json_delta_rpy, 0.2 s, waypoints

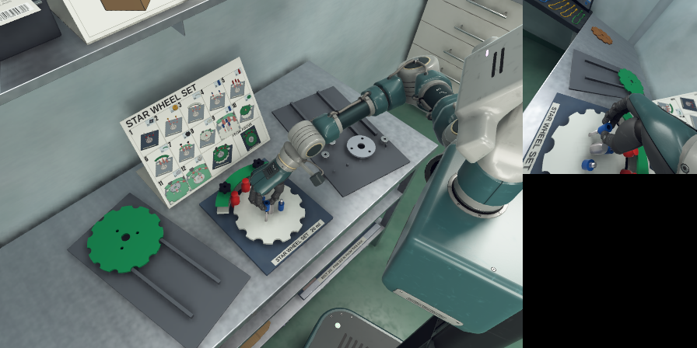R 438 -81 895, 0 3 -100, 57 82 2, 9, tips 15 33 124, 24 58 125, 7 58 124, -10 43 56, -22 42 51. Base. Camera 147 420 1812, 31 -51 -80, -85 -53 1

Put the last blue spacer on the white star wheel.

{"arm": {"position": {"x": -0.5, "y": 1.5, "z": -4.9}, "rotation": {"roll": 0.2, "pitch": -0.2, "yaw": 0.0}, "grip": 0.00, "thumb": {"thumb_x": 0.0, "thumb_y": 5.0, "thumb_z": -1.0}, "index": {"index_x": -1.1, "index_y": -4.7, "index_z": -1.7}, "middle": {"middle_x": -1.0, "middle_y": -2.5, "middle_z": -1.0}, "ring": {"ring_x": -0.1, "ring_y": 0.3, "ring_z": -0.3}, "little": {"little_x": 0.4, "little_y": 0.0, "little_z": 0.0}}, "base": {"forward": -0.3, "left": 0.0, "turn_left": 0.0}}
